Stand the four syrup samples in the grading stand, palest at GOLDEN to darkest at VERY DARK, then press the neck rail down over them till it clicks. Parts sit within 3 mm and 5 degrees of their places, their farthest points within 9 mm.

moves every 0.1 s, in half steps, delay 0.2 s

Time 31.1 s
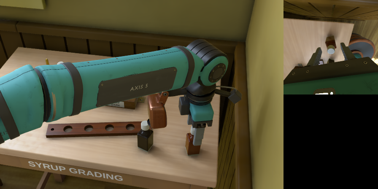C543 R532676398500600500511500401062

hold
hold
R497498499499498498463
hold
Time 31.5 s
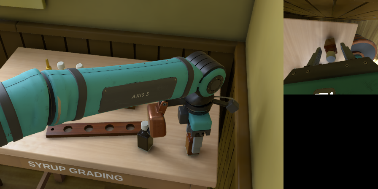C543 R532681398500600500511500401062

hold
hold
hold
hold
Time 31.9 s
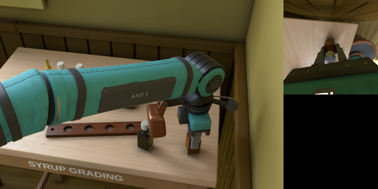C543 R532681398500600500512500401033

R494472502
R487450510500502500490
R464438529500506500500
R440444549500508500500
R415460569502510499500
R400472584502512499500
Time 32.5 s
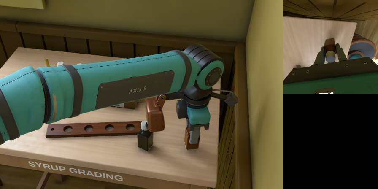C543 R529674400500600500510500400033

R389482590503514501500
R387488596501514502500
R385490596501514502500
R385490596501514502500
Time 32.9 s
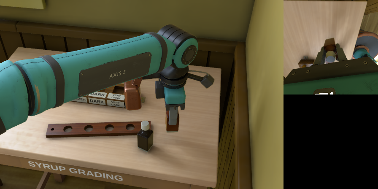C543 R513670414501600500503500400033

R385490596503514501500
R385490596503514501500
R385490596503514501500
R385490596501514502500
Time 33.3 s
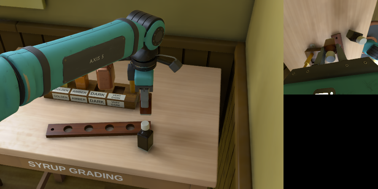C543 R495669430500600499495500400033

R387492596501514502500
R391492594501512502500
R402494583503512501500
R415498569503510501500
